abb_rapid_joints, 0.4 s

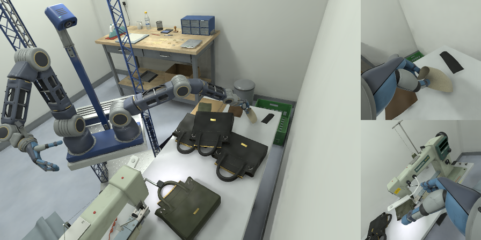R joints 19 -10 -10 142 81 64 -30, 525 -86 1154, 10 97 -23, 93 -17 -32, 81, tips 13 -10 103, 18 89 104, 3 90 105, -11 90 102. L joints 87 71 -5 54 -20 10 73, 215 920 822, 37 34 -87, 67 -74 0, 3, tips 13 -29 104, 14 -53 104, 6 -36 59, -8 -34 52. Torso joints 507. Camera 1159 300 1701, -76 13 -64, 26 96 -12
T_ROB_R: MoveAbsJ [19.1,-10.1,-9.9,142.4,81.0,63.6,-30.1], vmax, fine, tool0;
T_ROB_R: g_MoveTo 80.6;
T_ROB_R: Set_thumb [12.5,-10.3,103.3];
T_ROB_R: Set_index [17.8,89.0,104.3];
T_ROB_R: Set_middle [3.3,89.6,105.3];
T_ROB_R: Set_ring [-10.6,89.9,102.2];
T_ROB_L: MoveAbsJ [87.1,70.7,-5.2,54.3,-19.7,10.0,73.4], vmax, fine, tool0;
T_ROB_L: g_MoveTo 2.6;
T_ROB_L: Set_thumb [12.8,-29.3,103.7];
T_ROB_L: Set_index [13.5,-52.5,104.3];
T_ROB_L: Set_middle [5.7,-36.4,58.8];
T_ROB_L: Set_ring [-8.4,-34.4,52.1];
Set_torso [506.7];

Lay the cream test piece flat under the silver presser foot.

T_ROB_R: MoveAbsJ [19.2,-10.1,-9.9,142.4,81.0,63.6,-30.2], vmax, fine, tool0;
T_ROB_L: MoveAbsJ [87.5,65.5,-3.7,56.5,-19.2,13.1,71.5], vmax, fine, tool0;
T_ROB_L: g_MoveTo 2.2;
T_ROB_L: Set_thumb [12.9,-29.6,103.7];
T_ROB_L: Set_index [13.5,-52.4,104.2];
T_ROB_L: Set_middle [5.6,-36.4,58.6];
T_ROB_L: Set_ring [-8.4,-34.4,52.0];
